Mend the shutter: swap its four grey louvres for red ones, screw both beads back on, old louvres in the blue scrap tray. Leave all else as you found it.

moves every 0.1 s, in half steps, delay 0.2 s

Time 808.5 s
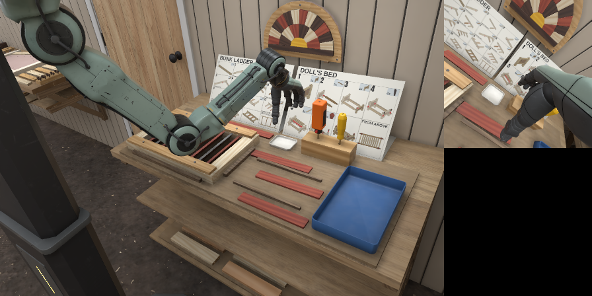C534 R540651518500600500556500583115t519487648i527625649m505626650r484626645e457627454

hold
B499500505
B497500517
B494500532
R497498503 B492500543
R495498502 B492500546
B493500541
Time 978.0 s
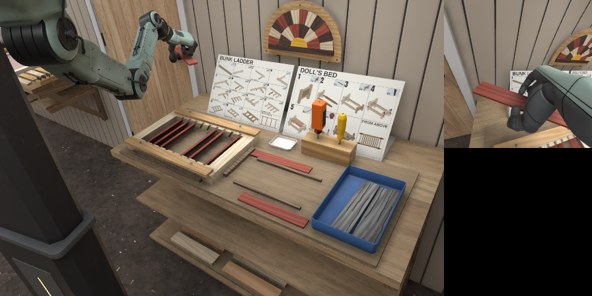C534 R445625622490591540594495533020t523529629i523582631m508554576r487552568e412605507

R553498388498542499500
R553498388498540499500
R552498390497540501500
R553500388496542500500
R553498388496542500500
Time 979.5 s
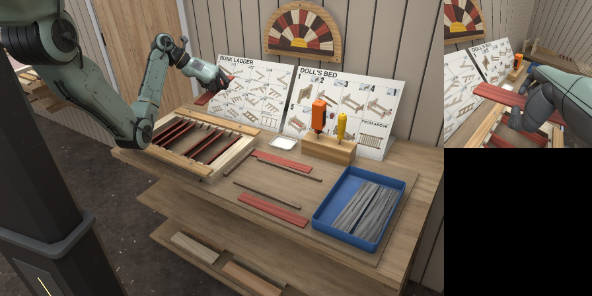C534 R482639548524591533585496448020t523529629i523582631m508554576r487552567e417632473

R515558471500504500500
R513560471500504500500
R513560471500504500500
R515558471500506500500m500500501
R515558471500506500500
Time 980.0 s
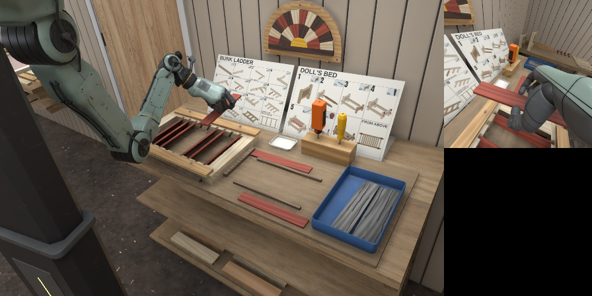C534 R486656540525592531583496445020t523529629i523583631m508554576r487552568e415637462

R513560471500504500500
R512558472501504498500
R513558471501504498500t500504498i501494497m500500499
R515558471500504500500t500505498i501493497
R515558471500504500500t500506498i501492497
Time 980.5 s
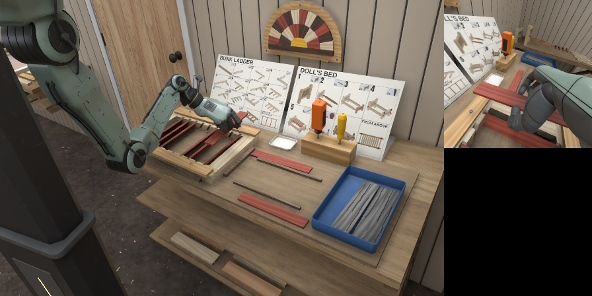C534 R489671533527591530581496441020t523529629i523583631m508554577r487552568e413640453

R515558471500506500500t500507497i502491496r500500499
R512554472t500508497i502490496
R509546480500502500500
R506538487500502500500
R501530494
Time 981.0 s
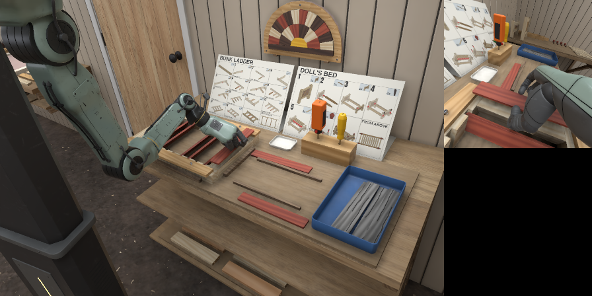C534 R494688524528591529578496438020t523529629i523582631m508554576r487552567e412641447

R499522497t500504498i500495498
Rt501500500i500499500
Rt500499500i500501500
R500502500
Rt500498500i500502500
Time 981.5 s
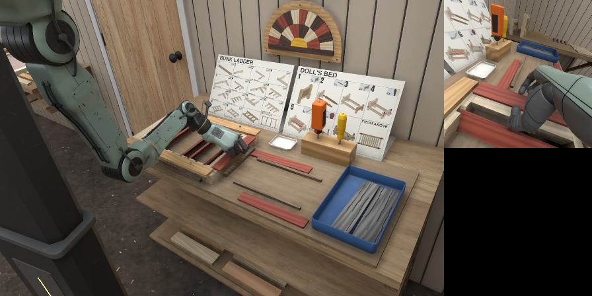C534 R494694523528591529578496437020t523529629i523583631m508554576r487552567e412642446

Rt500498500i500502500
Rt499494500i499506500m500500501r500500501
Rt499493501m500499506r500498506
Rt498493501m500500507r500497508
Rm500500507r500497508
Rm500500507r500499506
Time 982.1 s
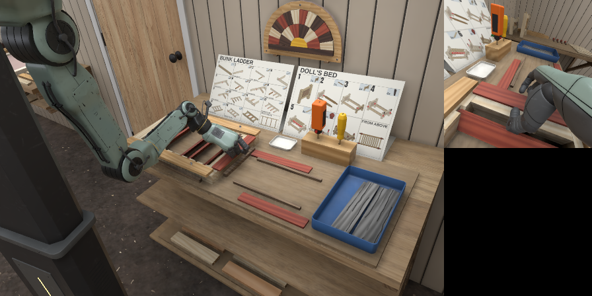C534 R494694523528591529578496437029t523523629i522589631m508553578r487551569e412642446

Rm500499506r500500504
Ri500500499
Rt499500500
Rr500500501
R500496500497500501500
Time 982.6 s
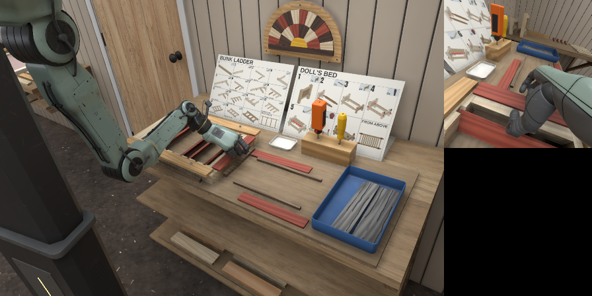C534 R494694523528591529578496437032t522520629i522590631m508552588r487548578e412642447

R500484500494500504500t499501501
R498480499485500509500t500502500
R498488495475498518500
R498494495470498524500
R498498495467498527500
R499504497471498522500
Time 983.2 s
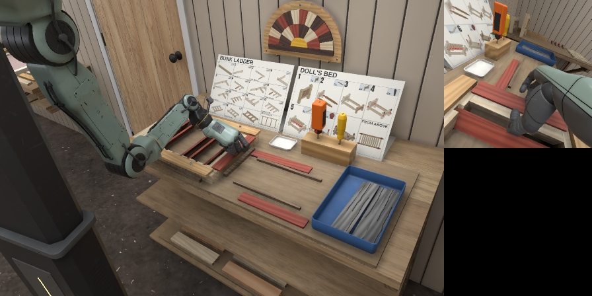C534 R493691522521596519578495438030t521522629i522590630m508552589r487548580e414640451

R499512497481498514500
R500514496491500507500
R505508493
R509502493
R510500491
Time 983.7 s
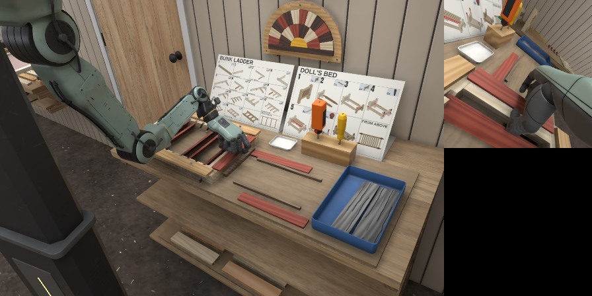C534 R492694520504600497580495440029t521523629i522590630m508552589r487548580e421636461

R509488495
R503464497
R500450500
R498452499
R499464502
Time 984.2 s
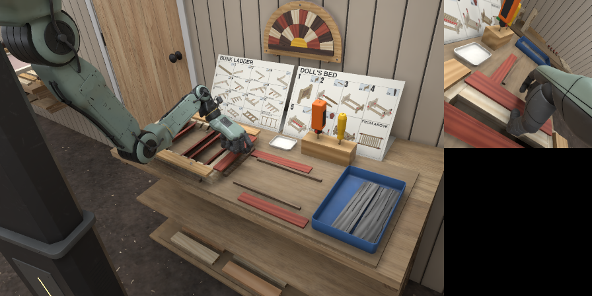C534 R494690518504600498580495440029t521522629i522590630m508552589r487548580e421636460

R499484502
hold
hold
hold
Rt501500501i500501503m500500502
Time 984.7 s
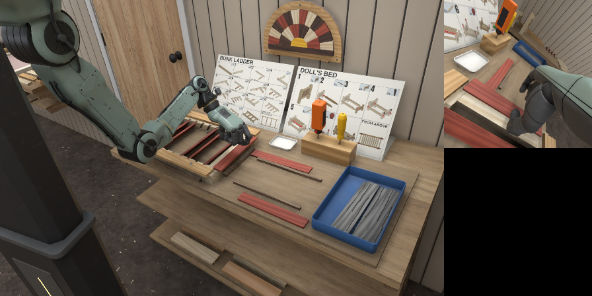C534 R494683518504600498580495440029t521522629i522590630m508552589r487548580e421636461

Rt501495509i500508512m499501514
Rt501483518i502522519m498512537
Rt499471517i505527515m499546554
Rt500472508i508523505m501562543
Rt498484501m502552519
Rt498493499i504505499m501530502
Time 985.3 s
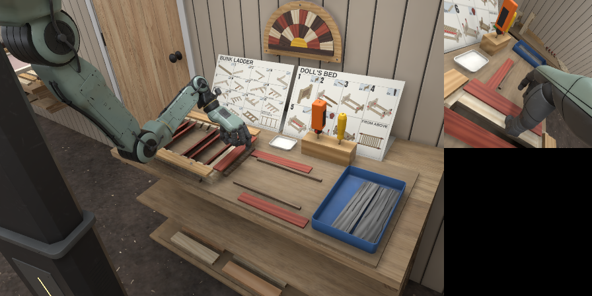C534 R494683518504600497580495440066t522505647i524613650m506566630r487548580e421636461

Rt498497499m501515500
Rm500508500
R501498498499500502500t500502501i500495501m500496500
R503498497504500506500t500506501i500491501m500490500
R508496497509500510500t500509501i500489501m500488500
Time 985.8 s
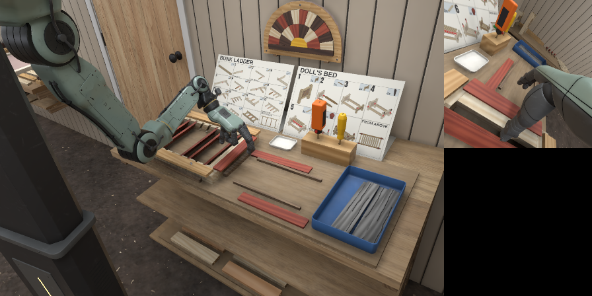C534 R494683518504600497580495440115t520487648i531625649m508625650r487548580e421636461

R509496493512500514500t500511501i500490500m500489500
R509494493512500514500t500509500i500490500m500489500
R507496494510500513500t500506499i500490500m500489500
R506496496510500513500t500504498i500490500m500489500
R507496494510500513500t500507500i500490500m500489500
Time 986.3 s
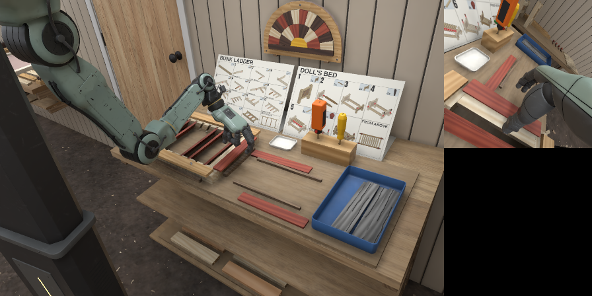C534 R495682517494600505580508440089t520501650i531609650m508608650r487548580e424636460

R509496493510500513500t500509500i500489500m500489500
R509496495512500514500t500510500i500489500m500489500
R507496494512500514500t500511500i500489500m500490500
R507496494509500515500t500511500i500489500m500490500
R507496494509500515500t500511500i500489500m500489500
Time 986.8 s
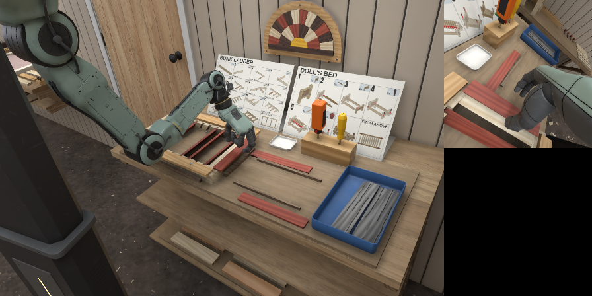C534 R497680517481597515578524442061t520511649i531592650m508590650r487548580e427636458

R509496495510502513500t500511500i500494500m500495500
R509498495510502513500t500511500i500494500m500495500
R507498494510500513500t500511500
R508498492510500513500t500501499i500497499
R507498494512500514500t500506499i499495499m500496499r500500498
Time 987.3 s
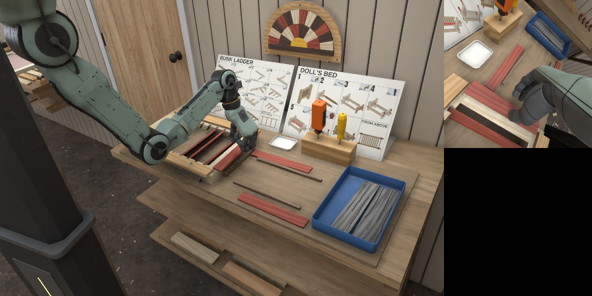C534 R498679516469592524573539444031t520528649i531578650m508578650r487548580e432635457

R507500494512500514500t499502500i500499500m501500500r500500501
R507500494510500513500t500503500i500501500m500501500r500500501
R506500496510500513500t500501500i500501500m500501500r500500501
R508504497513500516500t500501500i500501500m500501500
R509508495515500520500
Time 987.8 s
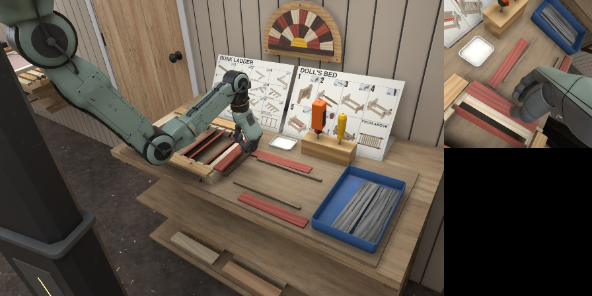C534 R500679514457584533567554449021t520535648i530574650m508575650r487548580e436634455

R507514494518500523500t500501500
R504522495518500523500
R503524499515500520500
R500522500512500514500
R497522501509500510500
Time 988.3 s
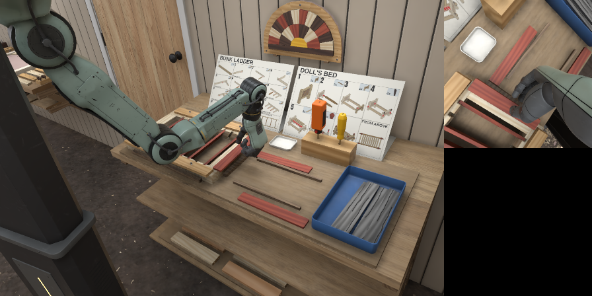C534 R501682514442568544554573458020t520536648i530575650m508576650r487548580e443632453

R497524501509500510500
R497524501509500510500
R497524501509500510500
R499524502509500510500
R499522502507500509500
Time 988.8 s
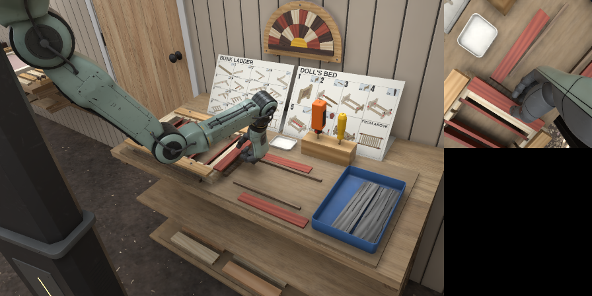C534 R500687514434557549545582466020t520536648i530575650m508576650r487548580e446631451

R497512501504500506500
hold
R500500500
hold
R499500502
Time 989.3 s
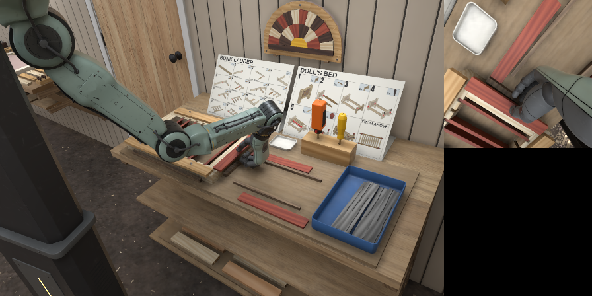C534 R499692515430548552538588471020t520536648i530575650m508576650r487548580e449629451

R490500509
R481498514t500501500i500499500m500499500
R481494514t500502500
R485492509t500505499i500498499m500497499r500500497
R492494503t500501500i500498500m500498500r500500499
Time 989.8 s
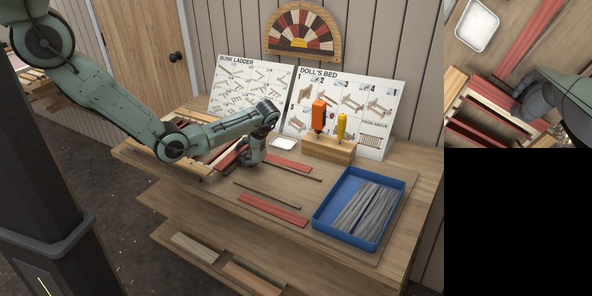C534 R497691517430549552539587471019t520537648i530575650m508576650r487548580e447630451

Rt500503500i500496500m500496500r500500501
Ri500497501m500496501
Rt500503500i500496500m500495500r500500501
Rt499503501i500495500m500494500
Ri500494500m500493499
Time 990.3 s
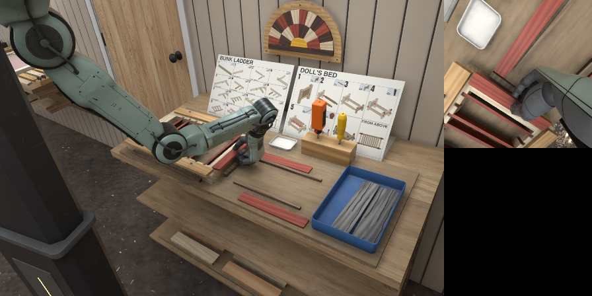C534 R496691517430549552539587471012t520541648i531571650m508573651r487548580e446631451

Rt500504500i500495500m500492499
Rt500500499i500500499m499491498
Rt500503499i500497499m499496498
Rt500507498i499495499m499495497r500500499
Rt501510497i499493498m499494496r500500496
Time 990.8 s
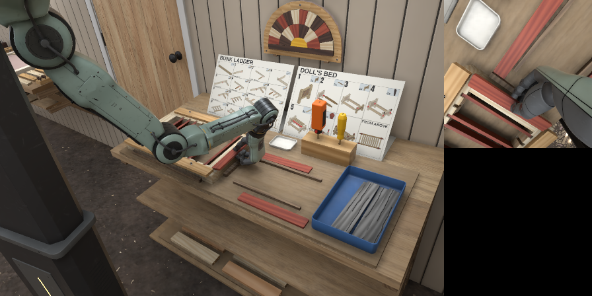C534 R496691517430549552539587470008t519542649i531568650m509570652r487548580e446631451

R497496503
R499476502t501509498m500494498r500500496
R497456503501500498500i498493498r500500497
R474456519495500491500m500497499r500500497
R448466541487500484500r500500497
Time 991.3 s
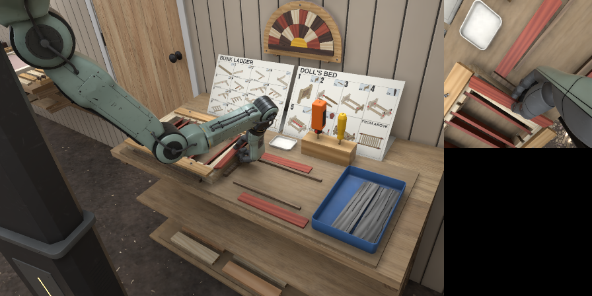C534 R496687518430549552539587471004t519544649i531566650m508567650r487548575e446631451

R424478561483500479500i499495498r500501497
R410486572480500476500
R407490575481500474500r500501497
R408490571482500477500
R411488570482500477500
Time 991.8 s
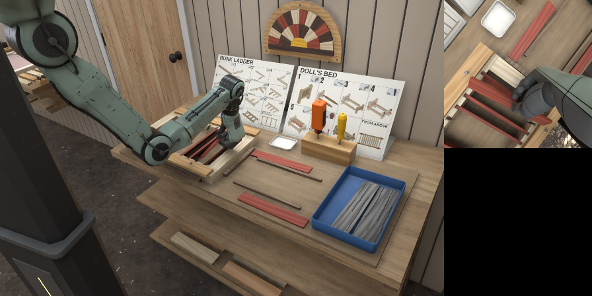C534 R478681531442569544555573458004t519544649i531566650m508568650r487549571e433635455

R411488570480502476500t501509497m500497499r500501498
R413492569482502477500
R420496564486500481500
R431502555490498487500
R446510544
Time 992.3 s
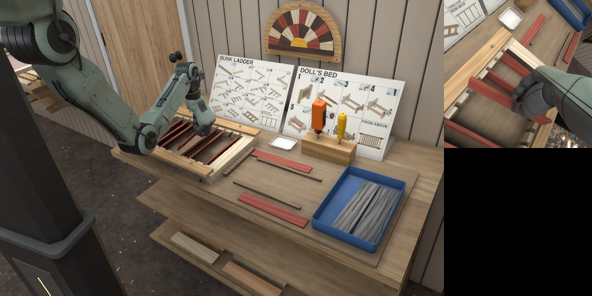C534 R454679550461587531569549447004t519544649i531566650m508568650r487551567e421634467

R463514530500500500500
R481508514
hold
hold
R501500498500500500500
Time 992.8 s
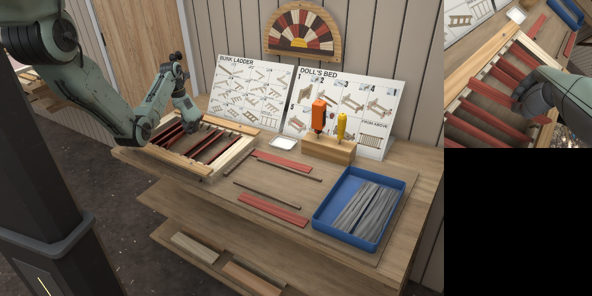C534 R443681559465590527571545445004t519544649i531565650m508568650r487551567e415631475

R500498500499502502500
R501494498501508507500
R501492498502512510500
R499502497501512507500
R501508498502508505500
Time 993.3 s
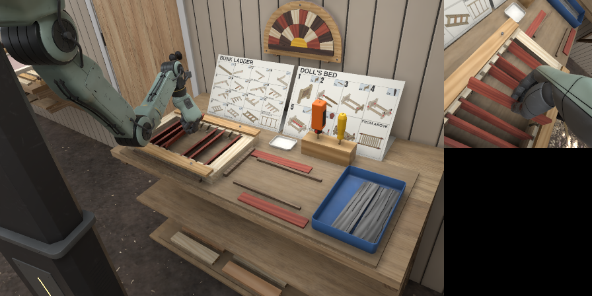C534 R443681558464589529568546444004t519544649i531565650m508568650r487551567e416631475

hold
R500502500
hold
hold
R501508498498500499500
R501516498
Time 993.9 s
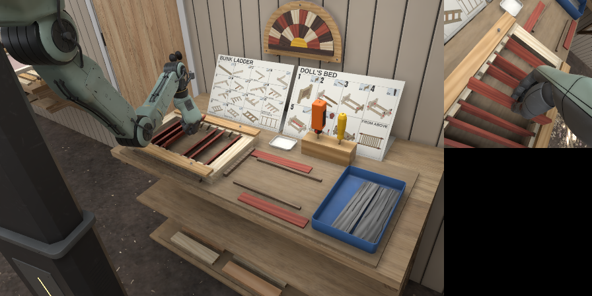C534 R443682558462587532563550440004t519544649i531565650m508568650r487551567e417631474

R500522500
R499526502
R493524506494500493500
R487518510488500486500
R484516513485500480500
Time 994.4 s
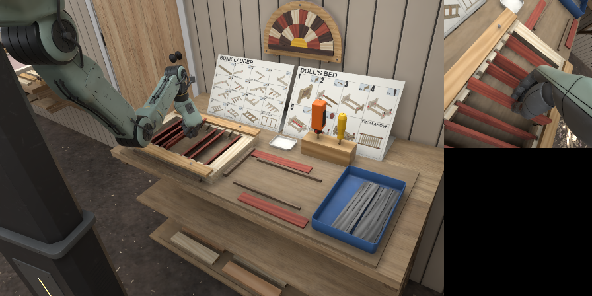C534 R443686558462587531563549440004t519544649i531565650m508568650r487551567e417631474

R484518513482500477500
R484518511481500474500
R487514510482500475500
R490512509482500477500
R491512507482500477500
